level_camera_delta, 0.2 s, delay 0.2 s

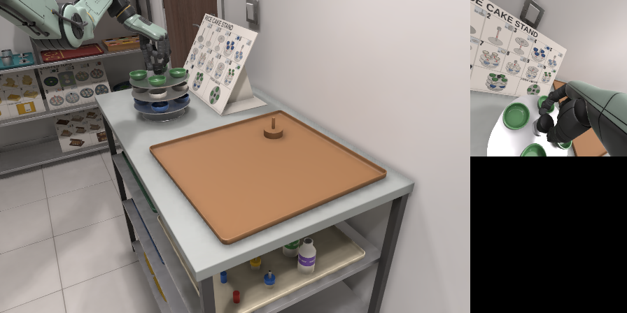R -271 380 1253, 0 100 0, 100 0 -8, 7, tips 0 37 149, 39 73 150, 8 54 84, -13 50 74. Base. Camera 562, -2 51 86, 100 3 0

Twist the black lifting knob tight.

R500500500500500500497t517502499i488499498m500500500r500500500 B500500500
